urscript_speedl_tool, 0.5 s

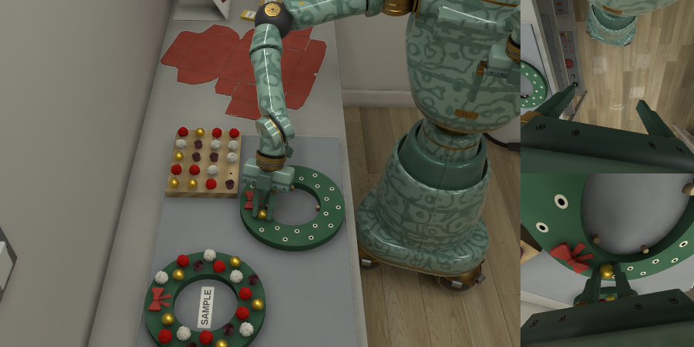R 8 1049 834, -13 91 -41, 96 0 -30, 24. L 521 793 936, 0 100 0, 96 0 -28, 110. Base. Camera 1105, 0 74 67, 100 0 0

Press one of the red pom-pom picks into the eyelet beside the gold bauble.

speedl(in_tool([0.000, 0.000, 0.004, 0.00, 0.01, 0.00]), a=5) # right
rq_move(165) # right
speedl(in_tool([0.000, 0.000, 0.000, 0.00, 0.00, 0.00]), a=5) # left
rq_move(0) # left
set_base([0.000, 0.000, 0.000])
